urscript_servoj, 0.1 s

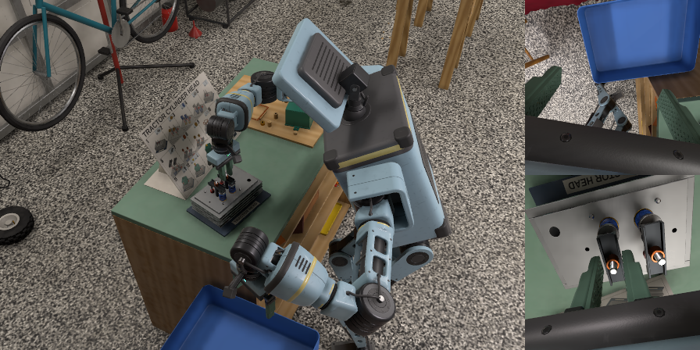R joints 111 17 -81 89 86 -98 -71, 509 -42 147, 0 0 -100, 61 79 0, 23. L joints 96 87 -46 107 97 -115 65, 374 512 257, 0 0 -100, 70 -72 0, 110. Torso joints 425. Base. Camera 277 1221 1399, 6 -71 -70, -100 -5 -4
servoj([1.9360, 0.2964, -1.4057, 1.5563, 1.5053, -1.7155, -1.2336]) # right
rq_move(201) # right
servoj([1.6679, 1.5120, -0.7990, 1.8597, 1.6846, -1.9985, 1.1376]) # left
rq_move(0) # left
set_torso([0.425])
set_base([0.000, 0.000, 0.0000])

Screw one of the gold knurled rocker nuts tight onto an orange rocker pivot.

servoj([1.9598, 0.2925, -1.3865, 1.5511, 1.5266, -1.7420, -1.2322]) # right
rq_move(190) # right
servoj([1.6677, 1.5129, -0.7990, 1.8601, 1.6850, -1.9980, 1.1372]) # left
set_base([0.000, 0.000, 0.0001])
